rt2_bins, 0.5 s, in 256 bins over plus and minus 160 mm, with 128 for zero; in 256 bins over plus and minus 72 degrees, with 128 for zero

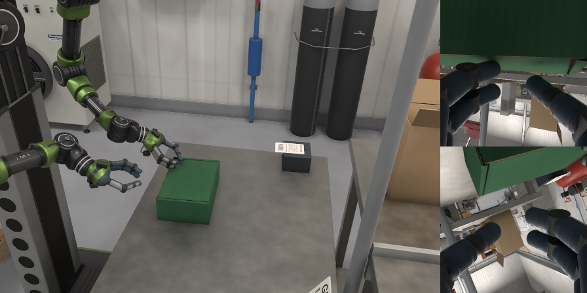R 339 -81 176, 82 43 -38, -34 90 29, 22, tips 0 -20 145, 12 19 146, -12 19 146. L 409 134 112, 83 -30 -47, 34 94 0, 22, tips 0 20 146, 12 -20 147, -12 -19 146. Base. Camera 775 -1082 943, -14 84 -52, 98 17 1

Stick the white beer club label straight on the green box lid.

0 128 128 128 128 128 128 210 128 128 128 128 128 128 128 128 128 128 128 158 128 128 128 211 128 128 128 128 128 128 128 128 128 128 128 128
